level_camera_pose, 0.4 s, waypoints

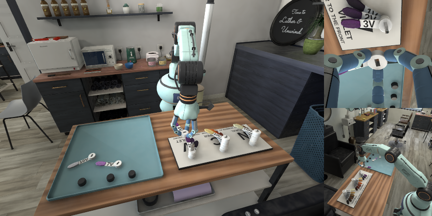R 81 420 478, -1 100 0, -41 0 -91, 24, tips 0 -20 146, 16 10 146, -19 11 146. Base. Camera 567, -2 53 85, 100 3 0
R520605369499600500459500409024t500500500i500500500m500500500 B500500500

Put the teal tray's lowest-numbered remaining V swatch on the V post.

R529603366499600500450499413009t500522488i472485482m528483482
